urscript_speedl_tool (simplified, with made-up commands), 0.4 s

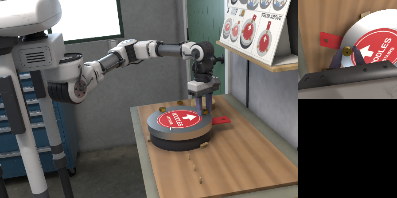R 162 462 1051, 0 100 0, -83 0 -56, 34. Base. Camera 564, -3 35 94, 100 10 0

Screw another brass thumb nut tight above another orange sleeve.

speedl(in_tool([0.001, 0.001, 0.001, 0.00, 0.00, -2.18]), a=5)
rq_move(177)
set_base([0.000, 0.000, 0.000])
